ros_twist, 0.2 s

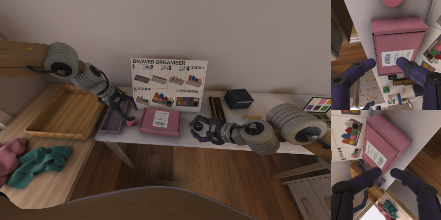R 354 -81 169, 45 55 -70, -73 -23 -65, 13, tips 0 -15 146, 0 15 147. L 410 187 163, 10 -43 -90, 99 -1 12, 31, tips 0 24 146, 0 -23 146. Base. Head 6 52. Camera 93 8 613, 61 6 -79, 10 -99 0

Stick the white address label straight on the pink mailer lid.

right_twist: {linear: {x: 0.000, y: 0.002, z: 0.000}, angular: {x: 0.00, y: 0.00, z: 0.00}}
right_gripper: {position: 0.012}
right_thumb: {thumb_x: 0.000, thumb_y: 0.000, thumb_z: 0.000}
right_index: {index_x: 0.000, index_y: 0.000, index_z: 0.000}
left_twist: {linear: {x: -0.020, y: 0.110, z: 0.053}, angular: {x: 0.01, y: -0.12, z: 0.04}}
left_gripper: {position: 0.031}
left_thumb: {thumb_x: 0.000, thumb_y: 0.000, thumb_z: 0.000}
left_index: {index_x: 0.000, index_y: 0.000, index_z: 0.000}
cmd_vel: {linear: {x: 0.000, y: 0.000}, angular: {z: 0.00}}
head: {pan: 0.00, tilt: 0.00}
